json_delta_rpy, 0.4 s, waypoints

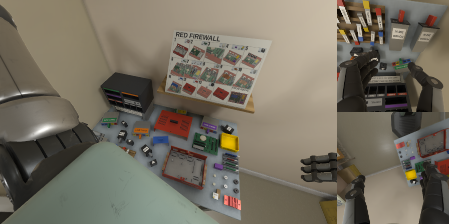R 385 -270 1328, 0 0 -100, 0 100 0, 126, tips 0 -75 145, 23 74 147, 0 74 147, -23 74 147. L 166 594 1021, 31 18 -93, -29 95 9, 69, tips 0 44 145, 23 -43 147, 0 -43 147, -23 -43 147. Base. Camera 117 44 1652, 53 36 -76, 56 -83 0

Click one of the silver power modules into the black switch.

{"right": {"position": {"x": 0.3, "y": 0.2, "z": 0.1}, "rotation": {"roll": 0.0, "pitch": -0.1, "yaw": 0.0}}, "left": {"position": {"x": -58.5, "y": 20.5, "z": -2.4}, "rotation": {"roll": -5.9, "pitch": -9.4, "yaw": -3.0}, "grip": 0.56, "thumb": {"thumb_x": 0.0, "thumb_y": -0.5, "thumb_z": 0.1}, "index": {"index_x": 0.0, "index_y": -0.3, "index_z": 0.0}, "middle": {"middle_x": 0.0, "middle_y": -0.3, "middle_z": 0.0}, "ring": {"ring_x": 0.0, "ring_y": -0.3, "ring_z": 0.0}}, "base": {"forward": 0.4, "left": -0.2, "turn_left": 0.0}}
